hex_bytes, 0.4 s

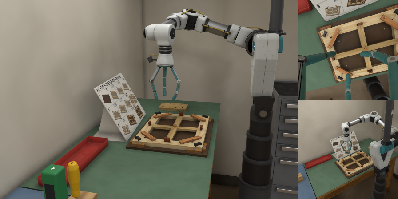R 67 336 1242, -1 100 -1, 88 2 47, 76, tips 0 -44 200, 38 22 199, -38 22 199. Base. Camera 556, -1 27 96, 100 2 0

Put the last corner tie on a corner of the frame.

8058807487E17FC80290F800800800800800800800800800800800800
